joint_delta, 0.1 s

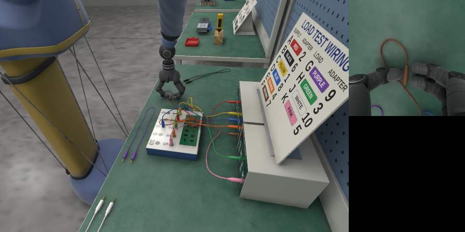R joints 90 15 -131 111 -51 -14 -167, 570 -29 805, 1 0 -100, 98 -20 1, 18, tips 0 -21 159, 15 19 160, -15 20 160. Torso joints 851. Base. Camera 640 -906 1416, -5 76 -65, 100 2 -5

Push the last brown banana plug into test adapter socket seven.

R500500500500500500500493t500506500i500495500m500496501
